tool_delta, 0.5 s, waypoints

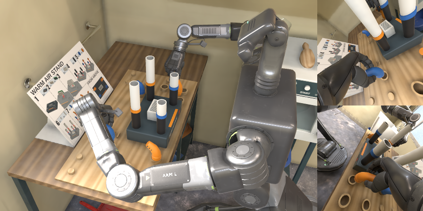R 88 863 1182, 0 100 0, -42 0 -91, 24, tips 15 28 124, 24 67 125, 6 66 125, -10 42 56, -22 42 51. L -199 866 869, 0 100 -1, -19 -1 -98, 25, tips 16 -26 124, 24 -66 125, 7 -66 125, -10 -42 56, -22 -41 51. Base. Camera 1009, 0 65 76, 100 0 0

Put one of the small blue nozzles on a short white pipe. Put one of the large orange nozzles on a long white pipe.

R478501444499501544485t504535485i496479493m500483493r500502499l501500500 L531505430500500456485t504464484i497519493m499519492r500500500l500500500 B500500500
